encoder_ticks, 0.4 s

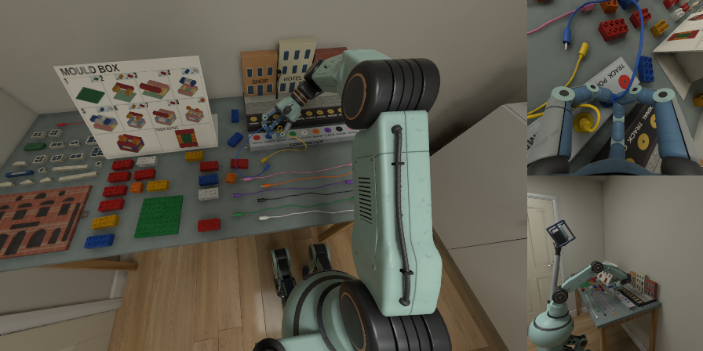R joints 4 40 71 43 86 -47, 522 129 51, -27 69 -67, 90 43 8, 6, tips 0 -14 133, 7 7 131, -4 9 131. Torso joints 139. Base. Camera 50 202 552, 49 -6 -87, -12 -99 0
2097,2500,2854,2540,3022,1517,6,0,-14,133,7,7,131,-4,9,131,139,0,0,2048

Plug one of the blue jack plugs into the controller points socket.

2074,2468,2877,2475,2959,1532,0,0,-3,126,-1,-1,124,1,-1,124,139,0,0,2048
